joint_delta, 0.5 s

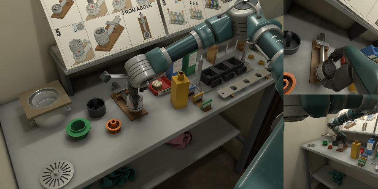R joints 97 43 -115 105 -126 80 -68, 576 -191 73, 0 1 -100, 75 -66 -1, 52, tips 14 13 124, 25 80 125, 6 80 125, -10 40 59, -21 40 53. Torso joints 708. Camera 84 276 680, 53 -54 -66, -73 -68 -3

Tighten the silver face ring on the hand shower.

R464335533223790752916486t504531493i498486498m500485497r500502498l500501498 T497
